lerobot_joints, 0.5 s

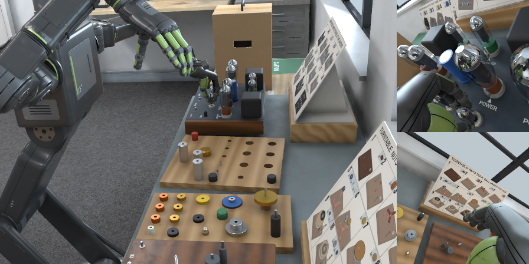R joints 130 65 -85 106 -93 104 -128, 422 -338 452, 0 0 -100, 97 -26 0, 96, tips 15 -12 123, 21 106 124, 4 106 125, -13 107 122, -28 104 102. L joints 85 75 -103 126 40 -87 111, 413 379 101, 4 1 -100, -62 -79 -3, 11, tips 15 -35 124, 24 -63 125, 6 -61 125, -10 -43 56, -22 -42 51. Torso joints 442. Base. Camera 651 -1253 735, -16 89 -42, 99 14 -7
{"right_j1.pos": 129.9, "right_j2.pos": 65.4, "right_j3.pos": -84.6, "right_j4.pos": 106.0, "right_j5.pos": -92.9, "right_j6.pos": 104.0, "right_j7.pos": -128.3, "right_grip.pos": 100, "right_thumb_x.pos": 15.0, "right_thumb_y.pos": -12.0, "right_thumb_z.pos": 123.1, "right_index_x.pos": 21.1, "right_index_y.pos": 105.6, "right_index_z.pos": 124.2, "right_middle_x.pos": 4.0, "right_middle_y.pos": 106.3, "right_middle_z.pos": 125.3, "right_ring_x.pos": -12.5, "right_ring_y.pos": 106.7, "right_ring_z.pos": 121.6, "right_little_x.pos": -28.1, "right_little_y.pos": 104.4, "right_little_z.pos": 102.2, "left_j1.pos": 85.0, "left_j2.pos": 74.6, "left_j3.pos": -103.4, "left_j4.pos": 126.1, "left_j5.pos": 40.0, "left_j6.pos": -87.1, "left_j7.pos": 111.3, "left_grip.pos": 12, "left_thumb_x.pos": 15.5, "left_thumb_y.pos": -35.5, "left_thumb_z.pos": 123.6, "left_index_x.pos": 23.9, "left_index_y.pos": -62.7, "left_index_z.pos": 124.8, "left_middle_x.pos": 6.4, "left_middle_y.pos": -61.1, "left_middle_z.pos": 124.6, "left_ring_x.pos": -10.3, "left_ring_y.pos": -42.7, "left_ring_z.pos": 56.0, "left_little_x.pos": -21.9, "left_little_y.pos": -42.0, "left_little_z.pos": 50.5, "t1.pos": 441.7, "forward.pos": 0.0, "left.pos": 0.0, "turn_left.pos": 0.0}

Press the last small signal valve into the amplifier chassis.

{"right_j1.pos": 130.0, "right_j2.pos": 65.5, "right_j3.pos": -84.6, "right_j4.pos": 106.1, "right_j5.pos": -92.8, "right_j6.pos": 104.1, "right_j7.pos": -128.3, "right_grip.pos": 100, "right_thumb_x.pos": 14.9, "right_thumb_y.pos": -12.0, "right_thumb_z.pos": 123.1, "right_index_x.pos": 21.1, "right_index_y.pos": 105.6, "right_index_z.pos": 124.2, "right_middle_x.pos": 3.9, "right_middle_y.pos": 106.3, "right_middle_z.pos": 125.3, "right_ring_x.pos": -12.6, "right_ring_y.pos": 106.7, "right_ring_z.pos": 121.6, "right_little_x.pos": -28.2, "right_little_y.pos": 104.3, "right_little_z.pos": 102.2, "left_j1.pos": 85.9, "left_j2.pos": 75.2, "left_j3.pos": -102.4, "left_j4.pos": 126.9, "left_j5.pos": 41.7, "left_j6.pos": -88.2, "left_j7.pos": 110.1, "left_grip.pos": 19, "left_thumb_x.pos": 15.5, "left_thumb_y.pos": -31.0, "left_thumb_z.pos": 124.0, "left_index_x.pos": 24.1, "left_index_y.pos": -67.5, "left_index_z.pos": 125.0, "left_middle_x.pos": 6.1, "left_middle_y.pos": -65.6, "left_middle_z.pos": 124.8, "left_ring_x.pos": -10.4, "left_ring_y.pos": -43.0, "left_ring_z.pos": 56.0, "left_little_x.pos": -21.4, "left_little_y.pos": -42.0, "left_little_z.pos": 50.4, "t1.pos": 441.8, "forward.pos": 0.0, "left.pos": 0.0, "turn_left.pos": 0.0}
